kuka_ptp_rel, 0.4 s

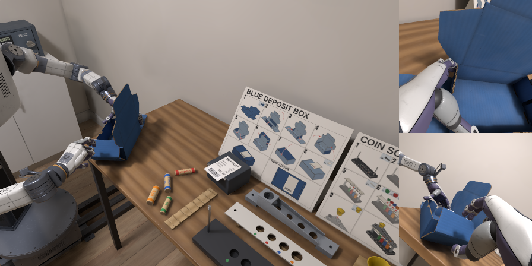R joints 17 43 -8 98 121 -61 -67, 524 -192 883, 24 72 -65, 23 61 76, 60, tips 15 9 124, 23 84 125, 6 85 125, -10 40 66, -21 39 60. L joints 42 47 -53 111 47 -44 85, 571 82 833, 6 -78 -62, -98 -15 9, 96, tips 15 33 110, 21 -126 110, 4 -127 111, -12 -128 107, -30 -123 86. Torso joints 584. Base. Camera 962 -979 1553, -3 81 -58, 100 4 0

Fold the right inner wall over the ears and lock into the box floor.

R: PTP_REL {A1 0.66, A2 -11.43, A3 2.30, A4 -13.07, A5 9.00, A6 -9.75, A7 -14.46}
R: GRIP(60.3)
L: PTP_REL {A1 -0.04, A2 0.01, A3 0.04, A4 0.23, A5 -0.23, A6 -0.14, A7 0.19}
L: SET_thumb({thumb_x -0.6, thumb_y 1.0, thumb_z 0.4})
